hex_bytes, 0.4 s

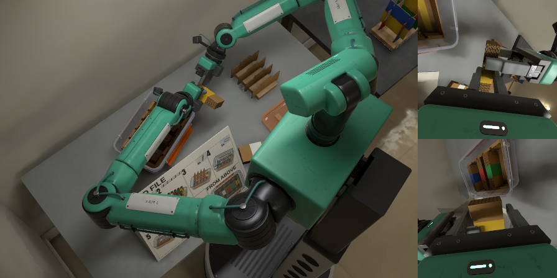R 9 1534 881, -42 70 -58, 43 72 55, 83. L 20 1513 843, 43 71 56, 43 -71 56, 26. Base. Camera 1749, 3 91 41, 100 -3 0

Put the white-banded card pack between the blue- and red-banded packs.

8018017727F47FA7F53BC800800800800800800FFF800800800
